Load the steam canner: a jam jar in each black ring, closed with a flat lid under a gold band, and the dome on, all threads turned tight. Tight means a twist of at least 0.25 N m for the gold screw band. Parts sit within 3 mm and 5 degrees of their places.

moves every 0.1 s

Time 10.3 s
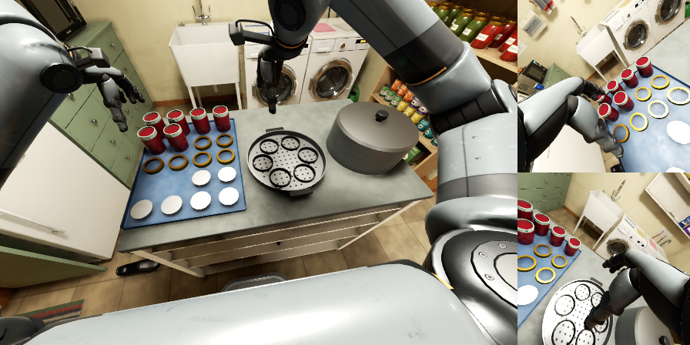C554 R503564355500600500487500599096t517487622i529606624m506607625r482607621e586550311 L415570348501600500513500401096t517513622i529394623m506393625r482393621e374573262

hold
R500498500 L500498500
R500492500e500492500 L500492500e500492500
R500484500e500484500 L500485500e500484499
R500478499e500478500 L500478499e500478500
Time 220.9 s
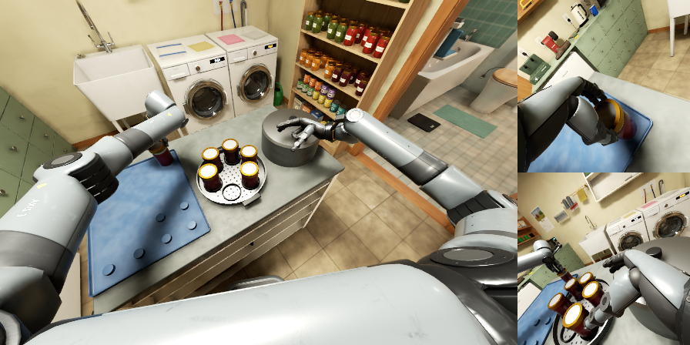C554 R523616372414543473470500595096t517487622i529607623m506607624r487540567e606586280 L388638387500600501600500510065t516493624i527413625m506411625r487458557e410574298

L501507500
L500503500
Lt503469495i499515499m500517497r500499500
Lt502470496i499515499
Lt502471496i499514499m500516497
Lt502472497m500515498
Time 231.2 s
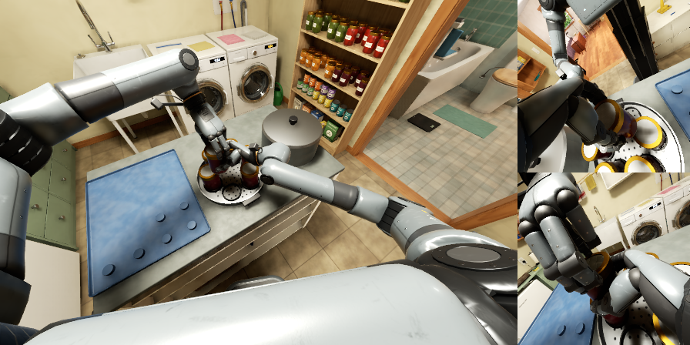C554 R460625351414542472470502595059t517512624i527586625m506589625r486543557e582606288 L460608351501600502434500575065t516493624i527413625m506412625r486457557e401549297

L500498499500529501500i500513499
L500499499500522501500e518499510
L500498499499516501500
L500498499499509501500t497473497i500513500m500514498
Lt495474497i500512500m500513498
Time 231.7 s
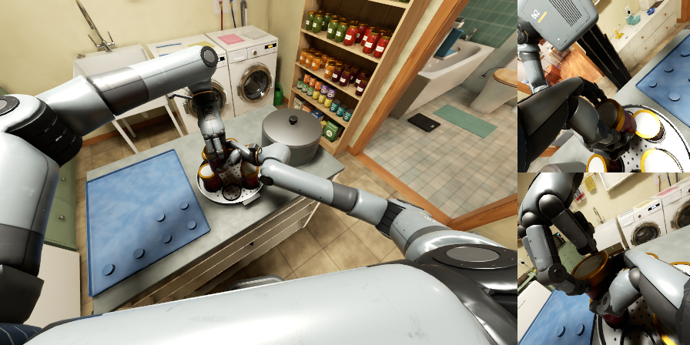C554 R460624351413542473471501596059t518511624i527586624m506587624r486543557e581607287 L461608351501600501464500593065t520493624i527413624m506413625r486457557e410549302

Rt501528495i499488500m500488499 Lt495475497i500511500m500512498
Rt500527495 L499499498t495476497i500511500
Rt500523496i499490500m500490499 Li500511500
Rt500510499i500496500m500496500 Lt495476497i500511500
R501499500t500499500i500501500m500501500 Li500511500
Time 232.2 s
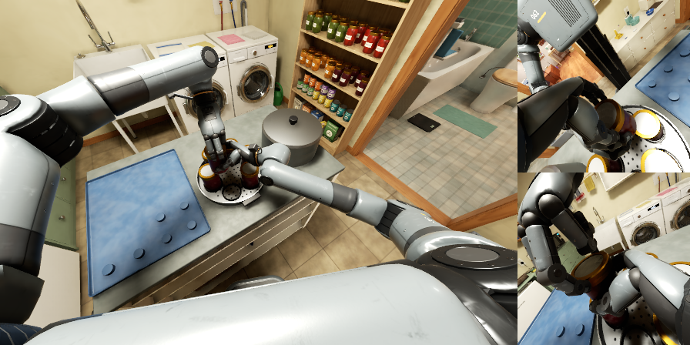C554 R460624351413542473471501596059t519511624i527585625m506588624r486543556e581607287 L461608351501600501465500594065t518494624i527413625m506412625r486457557e410549302

Rt500499500 Li500511500
R503498500t500499500i500502500m500502500 Li500511500
R514497503t500499500i500503500m500502500 Lt501476498i500510500m500514498
R528496508t500496500i500505500m500504500 L501498499501501500500t503476498i500510500
R543494514t499488499i501510499m500510500r500498504 L507494493500504500500t504476498i500510500
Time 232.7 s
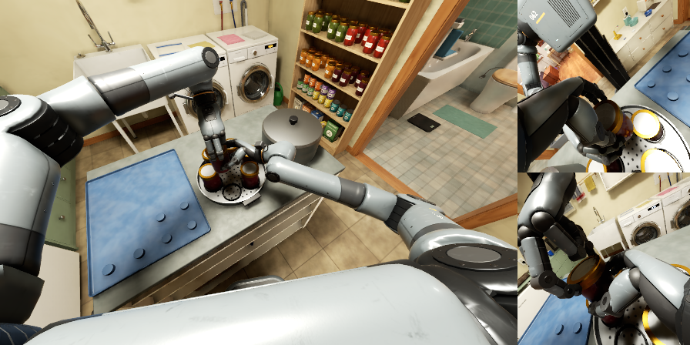C554 R466623353414542472470501595067t519507624i528590625m506591624r486543557e587601289 L461608351501600501466499594065t512493623i527413625m506411625r486457557e410549302

R553493518t499484499i501514499m500514500r500499505 L514490485500506500500t505475498i500511500m500515498
R555493518501500500500t499484498m500513500r500499505e533456501 L520500480500508500500
R552493517t499489498i500505500r500499505e522482487 L521517478500509501500t504473497i500512499
R550493516t500495499i500503500r500499505e516498481 L517531481499510501500t503471496i500513499m500516497
R553492517t500498500r500499504 L509541490499509500500i500513499
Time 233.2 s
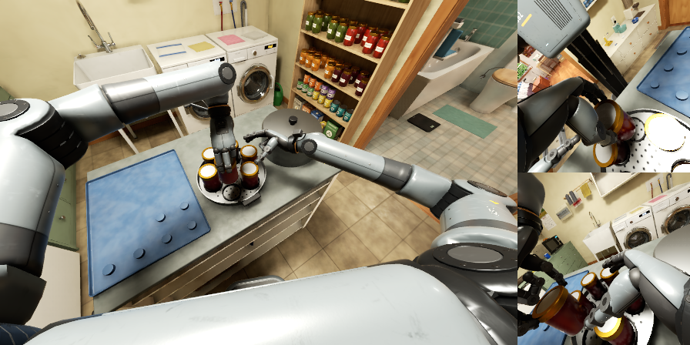C554 R494620363413542473470500596096t517487622i529605624m506607624r487541565e602586286 L469614342500600501481499598065t515493623i527413625m506412625r486457557e411552303

R556492518 L503543497499508500500t503471497i500512500e510520503
R556493519500499500500 L500533500500506500500t503473497i500512500m500515498e508514502
R549493517 L499519500500504500500t503474498i500511500e505508501
R536495511 L500507499i500511500m499514498
R522496506 Lt503475498i500511500
